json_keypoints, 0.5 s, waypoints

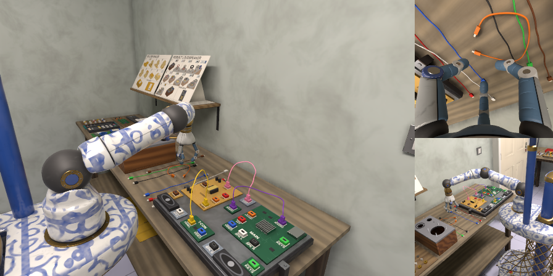R 590 291 96, 1 1 -100, 90 44 2, 53, tips 0 -39 146, 28 16 147, -28 16 146. Base. Camera 17 -637 588, 57 75 -33, 80 -60 2
{"arm": {"points": [588.8, 289.5, 216.2, 557.7, 274.4, 95.6, 623.0, 306.7, 96.8], "thumb": [0.0, -39.3, 146.3], "index": [27.6, 16.0, 146.6], "middle": [-27.6, 16.3, 146.4]}, "base": [0.0, 0.0, 0.000]}

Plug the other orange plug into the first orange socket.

{"arm": {"points": [588.7, 286.1, 170.1, 560.2, 266.6, 49.6, 619.5, 308.4, 50.7], "thumb": [0.0, -39.1, 146.3], "index": [27.4, 16.4, 146.6], "middle": [-27.8, 16.6, 146.4]}, "base": [-0.1, 0.0, 0.000]}
